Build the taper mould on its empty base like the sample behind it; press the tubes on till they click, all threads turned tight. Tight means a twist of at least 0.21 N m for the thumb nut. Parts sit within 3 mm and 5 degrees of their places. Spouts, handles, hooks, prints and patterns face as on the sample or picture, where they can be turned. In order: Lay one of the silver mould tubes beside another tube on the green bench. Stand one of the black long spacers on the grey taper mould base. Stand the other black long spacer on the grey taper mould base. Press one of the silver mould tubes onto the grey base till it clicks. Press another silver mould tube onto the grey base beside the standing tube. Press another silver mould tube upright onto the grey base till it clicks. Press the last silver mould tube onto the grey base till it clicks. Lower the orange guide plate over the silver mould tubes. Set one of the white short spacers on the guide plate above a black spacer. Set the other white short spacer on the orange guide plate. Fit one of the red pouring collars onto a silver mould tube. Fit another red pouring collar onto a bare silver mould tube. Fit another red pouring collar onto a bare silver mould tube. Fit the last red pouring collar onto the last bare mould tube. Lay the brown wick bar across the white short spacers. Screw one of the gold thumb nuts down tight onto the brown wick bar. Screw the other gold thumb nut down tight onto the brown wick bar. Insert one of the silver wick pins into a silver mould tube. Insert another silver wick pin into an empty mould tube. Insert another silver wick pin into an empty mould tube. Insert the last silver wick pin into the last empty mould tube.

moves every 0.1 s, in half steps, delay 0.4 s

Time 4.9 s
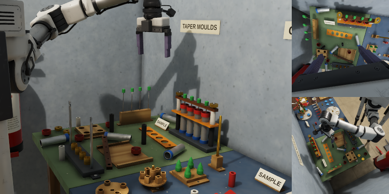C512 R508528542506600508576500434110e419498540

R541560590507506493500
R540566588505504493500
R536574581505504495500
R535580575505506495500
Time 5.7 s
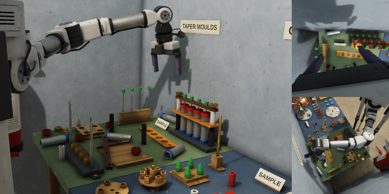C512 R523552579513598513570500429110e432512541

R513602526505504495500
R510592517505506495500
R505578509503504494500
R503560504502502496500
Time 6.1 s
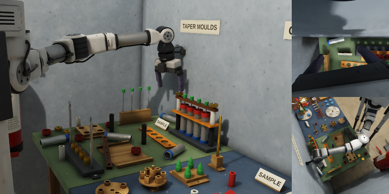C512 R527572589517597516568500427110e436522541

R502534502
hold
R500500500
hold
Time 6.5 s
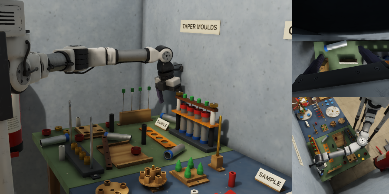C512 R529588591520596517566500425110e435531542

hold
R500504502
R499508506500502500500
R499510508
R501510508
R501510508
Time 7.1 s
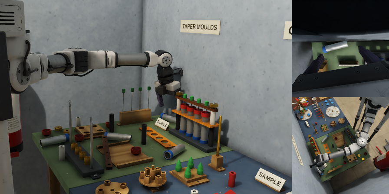C512 R529590591520596518566500425110e435532542

R501510508
R499508508
R499508508
R499510508
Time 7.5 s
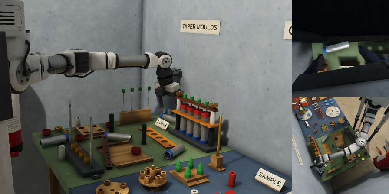C512 R529592593520596517565500424110e436533541

R501510508502502500500
R501510508
R499508508
R499510508
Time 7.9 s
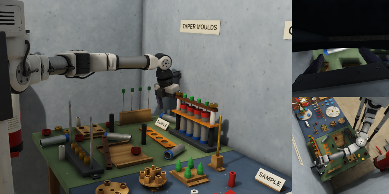C512 R528594595521596517565500424110e437534541

R499510508
R501510506
R501510504
R502512502
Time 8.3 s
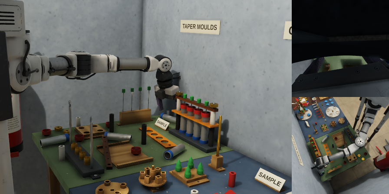C512 R528596596521596518564501423110e438535541

R500512502
R500512500
R500512500
R500512500
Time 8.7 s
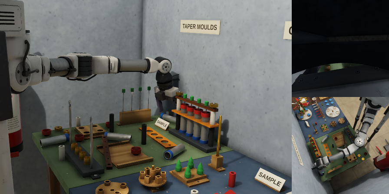C512 R529598597521596518564501423110e439536540

R500512502
R500512500
R500512500
R500512500
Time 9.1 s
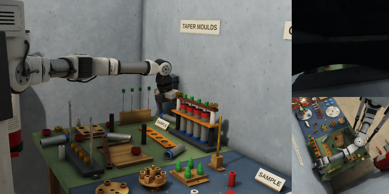C512 R529600598521596518564501423110e439537540

R500512502
R500514502
R500514500
R500510500
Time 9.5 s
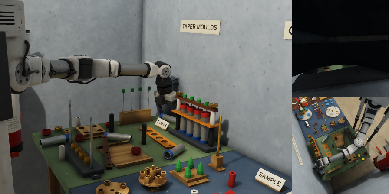C512 R529603598521596518564501423110e440538540

hold
hold
hold
R500500500500500500460
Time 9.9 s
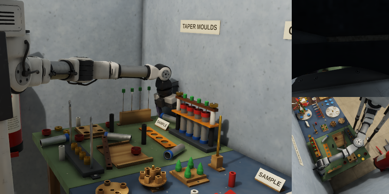C512 R529605598521596518564501423110e440539539

R500500500500500500460
R500500500500500500460
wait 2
R500500500500500500460
R500500500500500500490
R500500500500500500490
R500500500500500500490
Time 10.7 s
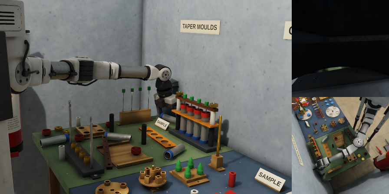C512 R529605598521596518564501423101e440540539

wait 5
R499474488
R499448472
R493424457
R483422443
R458438432498498500500e423472523
R437460424498494500500e407482523
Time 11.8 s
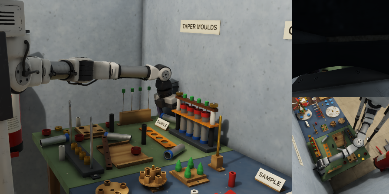C512 R529602596521596518564501423100e438537541

R427480424498482500500e405490517
R426488428500468500500e420490510
R428498431500462500500
R428506433500460502500
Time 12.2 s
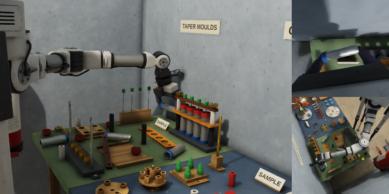C512 R523589584521596518565500424100e423531545

R425514434498460502500
R425520436498460500500
R427528439498460500500
R431538439500460500500
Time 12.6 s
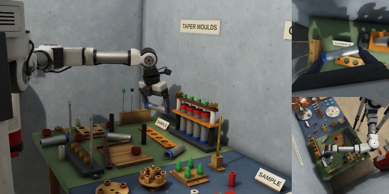C512 R508587570517596523580500439100e407529546

R438550446500460500500
R449558457500464500500e478538495
R465558474498470502500
R482552486498476502500
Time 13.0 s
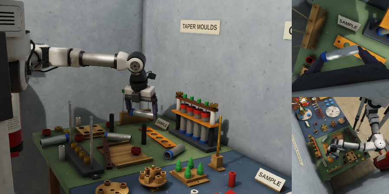C512 R494591557510596526593500464100e397530545

R493532493500486500500
hold
hold
hold
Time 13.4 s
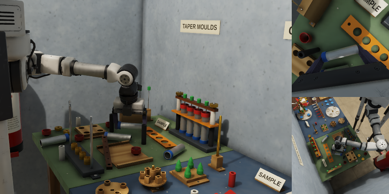C512 R484603549503596527599501487100e394536545

R500500500500500500510
hold
hold
hold
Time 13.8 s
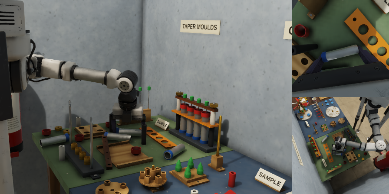C512 R484605548502596528600500491100e394537545

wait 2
R500484500
R500458500
R500426500
R500402500e498454502
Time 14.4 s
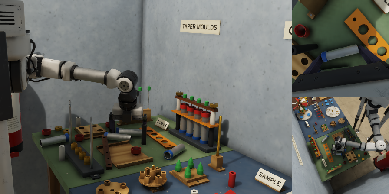C512 R484605548502596528600500491110e394537545

R500388500
R498384500
R498382500
R500382500e507442495
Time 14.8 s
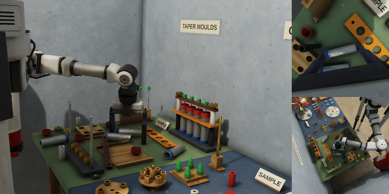C512 R484595548502596528600500491110e393531545

R500388500e503430490
R500398498e502416484
R500412500
R500430500
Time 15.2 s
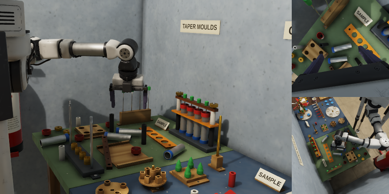C512 R484571548502596528600500491110e393518544

R500454500
hold
hold
hold
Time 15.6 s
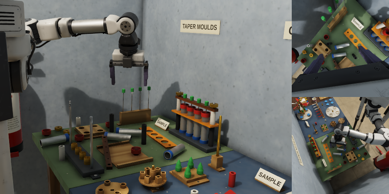C512 R484551548502596528600500491110e394505542

hold
hold
B496499502
B484496508
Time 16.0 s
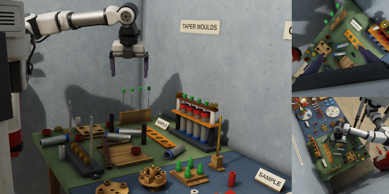C512 R484547548502596528600500491110e394504541

B469493515
B454489522
B447487526
B446487527
B453489523
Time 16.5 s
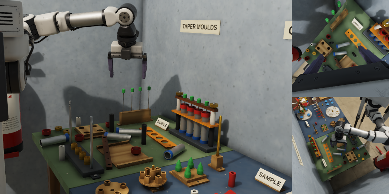C512 R479548546501596527600501493110e389504536

B465492517
B481496509
hold
hold
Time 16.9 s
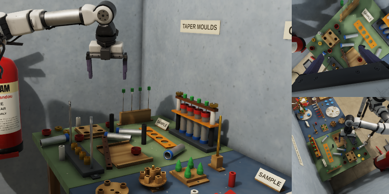C512 R461547532500596528600500501110e372504517

hold
hold
hold
hold
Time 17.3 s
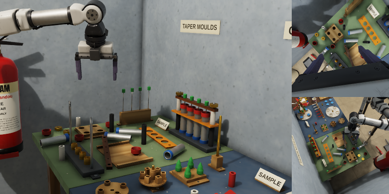C512 R457547529499596528600500502110e368504512

R504502517490494499460
R510504533478488499460
R512516548470484498460
R516530550470482496500
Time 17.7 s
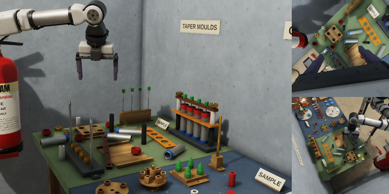C512 R457547529499596528600500502110e368504513

R514540548470482496460e525516509
R514544546468482496460e527512507
R514544546468482494468
R515548544471480492500
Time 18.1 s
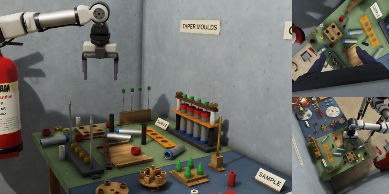C512 R459550537498599510599500512080e373508515

R515550542471480490500
R515550538471482490500
R514552536471482490500
R514556534471482490500
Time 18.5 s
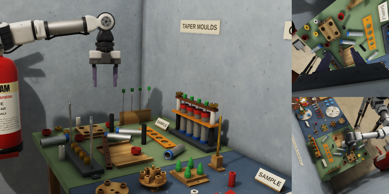C512 R462559547502599488597501525047e379514517

R512560530471482488500
R513560524473482487500
R510554515475484487500
R507544507481486490500
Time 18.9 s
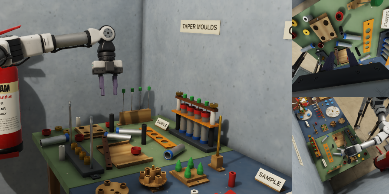C512 R465570554512594468593501538038e386524519

R504526502489492495500
hold
R500500500
hold
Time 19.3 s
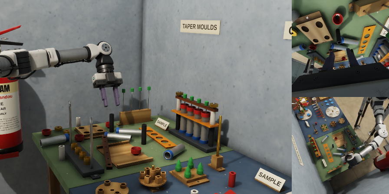C512 R467581558524586455588501548038e391534519

R500502500
R500518500
R500536500
R500548500
R500546500500500498470
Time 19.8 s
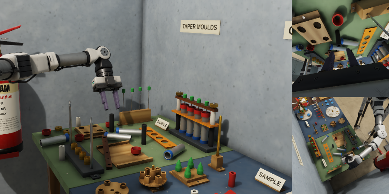C512 R467582558525585453587501549038e391535519

R500540498
R500528500
R500516500
hold
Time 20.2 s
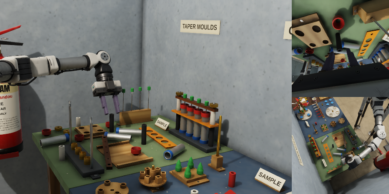C512 R467589558525585453587501549038e391539519

hold
hold
hold
R498474498
